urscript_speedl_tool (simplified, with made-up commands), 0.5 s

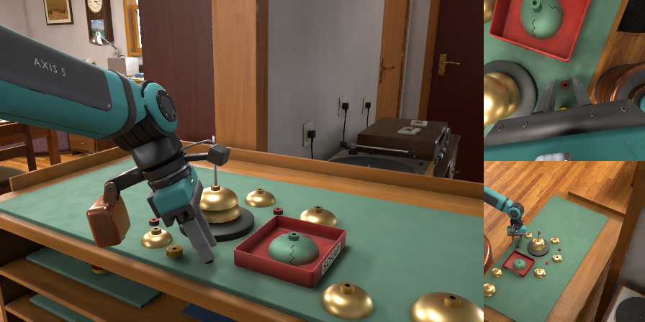R -58 307 572, 39 92 0, 0 0 -100, 32. Camera 341, 0 28 96, 100 1 0

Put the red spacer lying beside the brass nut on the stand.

speedl(in_tool([0.000, 0.001, 0.002, 0.00, 0.00, 0.00]), a=5)
rq_move(254)
